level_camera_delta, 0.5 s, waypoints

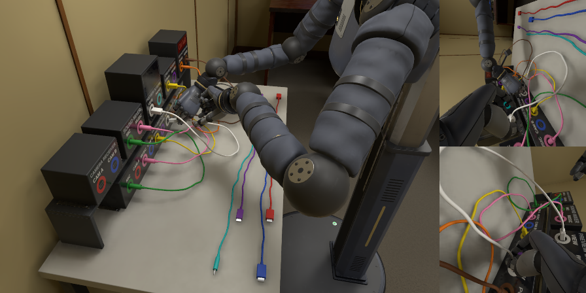R -142 621 949, -58 78 25, -26 12 -96, 0, tips 17 42 124, 17 52 125, 6 45 63, -11 43 56, -22 42 51. L -57 493 762, -74 66 14, -19 1 -98, 18, tips 15 -24 124, 16 -70 126, 6 -44 74, -10 -40 66, -21 -39 59. Base. Camera 673, 0 61 79, 100 0 0

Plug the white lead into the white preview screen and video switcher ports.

R491499504490495503500t498506498i501493498m500500500r501500501l501500501 L499501500500500500500t500500500i500500500m500500500r500500500l500500500 B500500500
